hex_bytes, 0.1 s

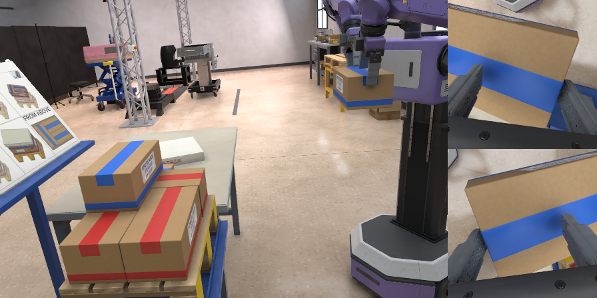R 444 160 1247, -5 94 -35, -12 -35 -93, 94. L 421 159 1072, 5 94 35, -12 35 -93, 94. Base. Camera 565, -3 32 95, 100 9 0

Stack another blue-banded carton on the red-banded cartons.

7C57EB7F980080C7E60007EB7EF8098007EC7CA000800800800
